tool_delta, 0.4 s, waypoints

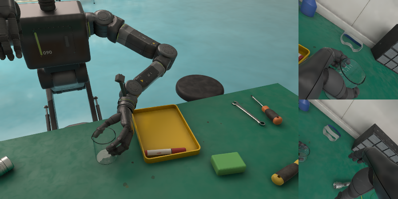R -327 225 556, 0 100 0, 34 0 -94, 96, tips 15 -12 123, 21 106 124, 4 106 125, -13 107 122, -28 104 102. L -134 515 510, -71 31 -64, -67 0 74, 62, tips 15 -9 124, 21 -85 125, 4 -86 125, -13 -87 122, -28 -82 109. Camera 588, 1 57 82, 100 -1 0

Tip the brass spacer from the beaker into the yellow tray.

R500500500 L527497482500492500485t499478497i499511499m500508499r500503500l500500500
